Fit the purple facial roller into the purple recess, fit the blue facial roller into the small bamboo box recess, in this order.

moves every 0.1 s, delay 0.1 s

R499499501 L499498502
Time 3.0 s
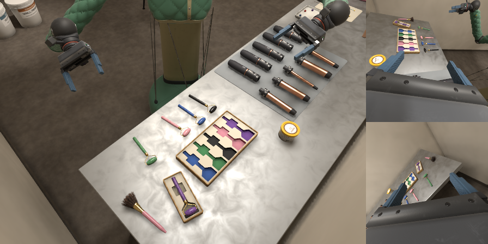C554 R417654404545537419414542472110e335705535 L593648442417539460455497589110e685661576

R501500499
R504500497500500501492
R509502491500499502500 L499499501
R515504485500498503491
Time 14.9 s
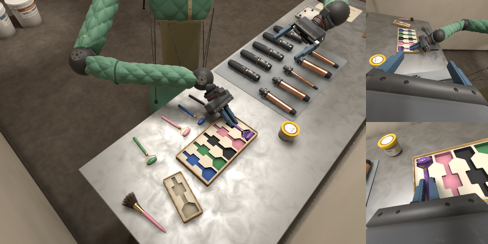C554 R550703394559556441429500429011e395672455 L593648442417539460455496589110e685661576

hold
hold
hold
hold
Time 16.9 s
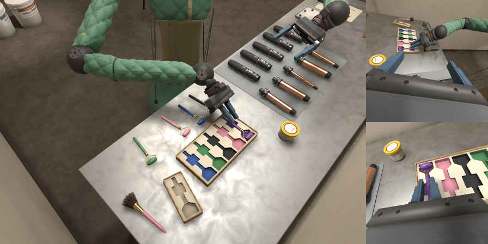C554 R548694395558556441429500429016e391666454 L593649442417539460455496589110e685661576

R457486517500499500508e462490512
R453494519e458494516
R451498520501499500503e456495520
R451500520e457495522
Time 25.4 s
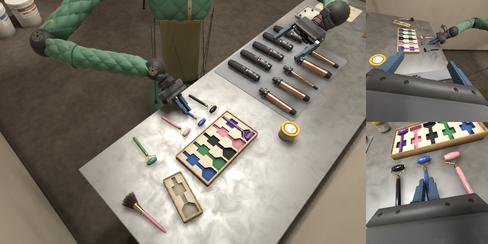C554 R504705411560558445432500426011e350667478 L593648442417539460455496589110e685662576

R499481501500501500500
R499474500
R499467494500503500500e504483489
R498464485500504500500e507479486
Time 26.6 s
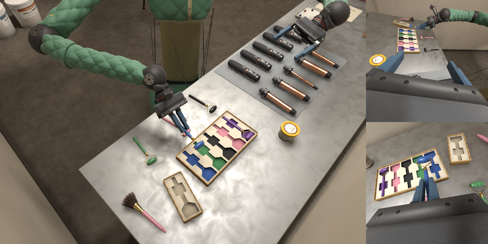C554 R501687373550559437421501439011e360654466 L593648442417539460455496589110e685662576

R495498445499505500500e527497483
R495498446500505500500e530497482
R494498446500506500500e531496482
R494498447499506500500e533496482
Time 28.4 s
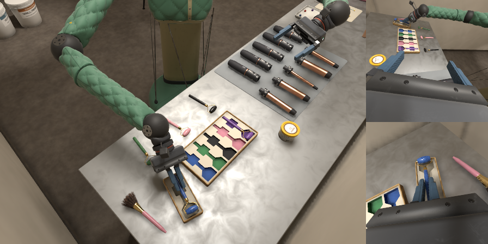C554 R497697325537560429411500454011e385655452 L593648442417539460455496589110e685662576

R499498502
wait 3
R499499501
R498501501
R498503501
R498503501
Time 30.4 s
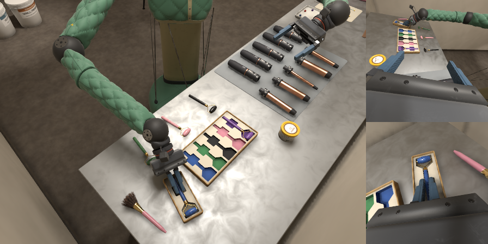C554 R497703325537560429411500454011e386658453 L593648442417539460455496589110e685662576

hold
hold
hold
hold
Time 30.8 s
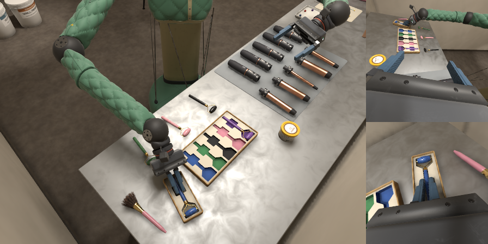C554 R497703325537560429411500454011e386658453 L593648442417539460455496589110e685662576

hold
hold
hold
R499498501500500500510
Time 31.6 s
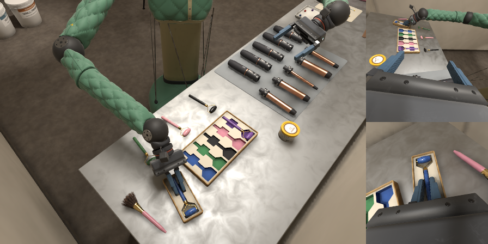C554 R496703325537560429411500454016e386658453 L593648442417539460455496589110e685662576

R500493502
R499487501499500500503
R499478501
R498471506500500500518
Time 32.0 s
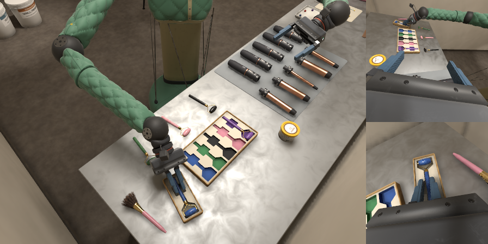C554 R497699325537560429411499454019e385656453 L593648442417539460455496589110e685662576

R496464516
R492462527500500500522e482485504
R490464536e477487507
R489466541500500500520e474488510
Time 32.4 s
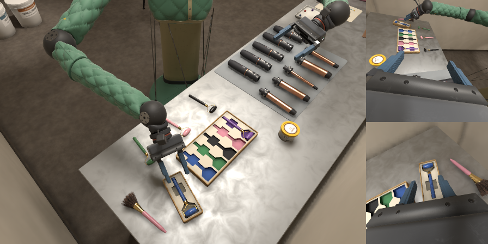C554 R494684335537559428411499454056e376650455 L593648442417539460455496589110e685662576

R489472542e476491510
R490474538501500500512e480492509
R492479532e484495508
R494483524500500499504e490495505
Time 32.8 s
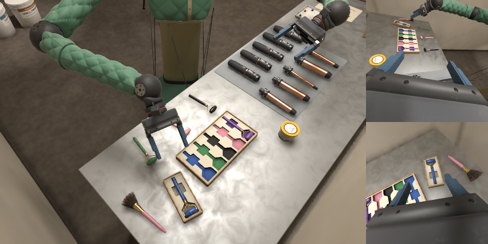C554 R491674350537560429411499454086e365646460 L593648442417539460455496589110e685662576

R496489517e494497503
R496493510e498499501
Re503500498
hold
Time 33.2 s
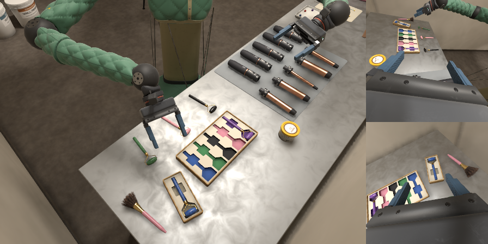C554 R489671355537559429411500454090e362644462 L593648442417539460455496589110e685662576

hold
hold
hold
R499498502
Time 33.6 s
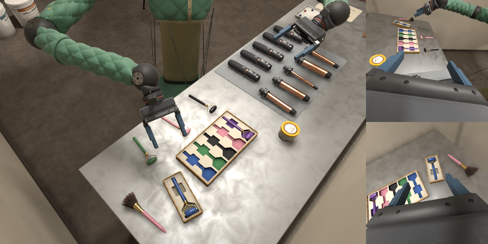C554 R489671355537560429411500454090e362644462 L593648442417539460455496589110e685662576

hold
hold
hold
hold
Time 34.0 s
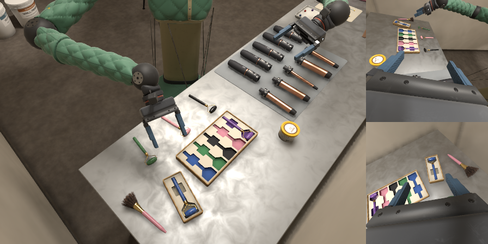C554 R489671355537559429411500454090e362644462 L593648442417539460455496589110e685662576

done
